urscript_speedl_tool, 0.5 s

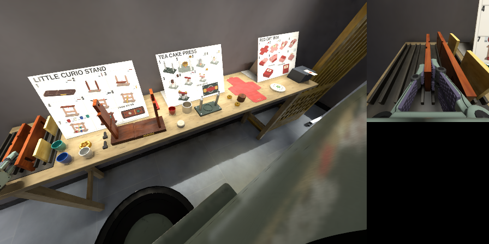R -699 477 210, -38 34 86, 92 0 40, 12. Base. Camera 1328, 0 76 65, 100 0 0

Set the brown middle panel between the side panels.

speedl(in_tool([0.121, 0.001, -0.044, -0.01, 0.02, -0.03]), a=5)
rq_move(255)
set_base([0.000, 0.000, 0.000])
